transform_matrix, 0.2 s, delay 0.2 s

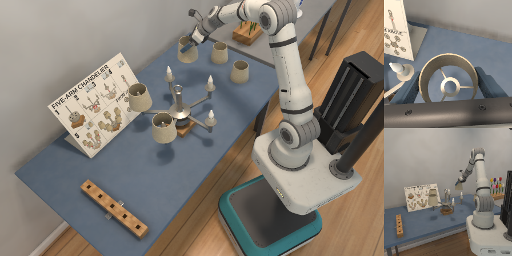R 207 -653 282, 49 -44 -75, -67 -74 1, 86. Base. Camera 676 426 1157, -25 -56 -79, -90 43 -2
matrix: 0.561 -0.668 0.488 0.207 -0.499 -0.744 -0.445 -0.653 0.660 0.006 -0.751 0.282; gripper: 0.086
base: 0.000 0.000 0.000

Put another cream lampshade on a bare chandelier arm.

matrix: 0.587 -0.620 0.520 0.287 -0.464 -0.785 -0.411 -0.616 0.663 0.000 -0.749 0.325; gripper: 0.080
